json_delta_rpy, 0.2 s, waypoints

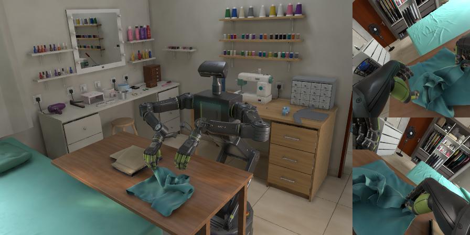R 587 -32 873, 23 17 -96, 95 20 26, 2, tips 17 36 124, 23 51 126, 4 54 124, -12 44 120, -27 49 110. L 555 143 935, 12 -13 -98, -99 -9 -11, 42, tips 15 -18 124, 21 -76 125, 4 -75 126, -13 -75 122, -27 -77 109. Base. Camera 1486 990 1644, -69 -64 -34, -67 74 -5

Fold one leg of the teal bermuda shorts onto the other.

{"right": {"position": {"x": 0.1, "y": -0.3, "z": -0.1}, "rotation": {"roll": 0.1, "pitch": 0.0, "yaw": 0.0}, "grip": 0.00, "thumb": {"thumb_x": 1.9, "thumb_y": 28.2, "thumb_z": -13.2}, "index": {"index_x": -3.9, "index_y": -19.9, "index_z": -9.0}, "middle": {"middle_x": 0.5, "middle_y": -5.1, "middle_z": -2.6}, "ring": {"ring_x": 0.1, "ring_y": -0.2, "ring_z": -0.1}, "little": {"little_x": 0.1, "little_y": 0.6, "little_z": 0.0}}, "left": {"position": {"x": -16.1, "y": 7.9, "z": -2.3}, "rotation": {"roll": 0.7, "pitch": 2.9, "yaw": 7.5}, "thumb": {"thumb_x": -0.3, "thumb_y": 0.4, "thumb_z": 0.1}, "index": {"index_x": 0.1, "index_y": -0.4, "index_z": 0.0}, "middle": {"middle_x": 0.0, "middle_y": -0.1, "middle_z": -0.8}, "ring": {"ring_x": 0.0, "ring_y": -0.1, "ring_z": 0.0}, "little": {"little_x": 0.1, "little_y": 0.0, "little_z": 0.0}}, "base": {"forward": -0.1, "left": 0.0, "turn_left": 0.0}}
